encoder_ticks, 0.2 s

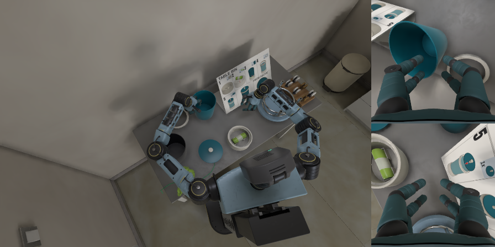R joints 53 40 -48 81 78 -88 32, 544 -188 131, 1 37 -93, 100 -4 0, 26, tips 19 -21 131, 19 21 131, -19 21 131, -19 -21 131. L joints 78 39 -76 81 86 -73 -15, 597 138 199, 22 -33 -92, -52 76 -40, 35, tips 18 25 131, 19 -26 131, -19 -25 131, -19 26 131. Torso joints 670. Base. Camera 3 230 1313, 40 -1 -91, -22 -97 -9
2652,2498,1499,2973,2941,1044,2414,26,19,-21,131,19,21,131,-19,21,131,-19,-21,131,2941,2492,1188,2974,3030,1217,1872,35,18,25,131,19,-26,131,-19,-25,131,-19,26,131,670,0,0,2048

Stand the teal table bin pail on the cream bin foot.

2652,2498,1499,2972,2941,1044,2414,27,19,-21,131,19,22,131,-19,21,131,-19,-21,131,2928,2476,1178,2965,3010,1236,1884,35,18,25,131,19,-26,132,-19,-25,131,-19,26,131,669,0,0,2048
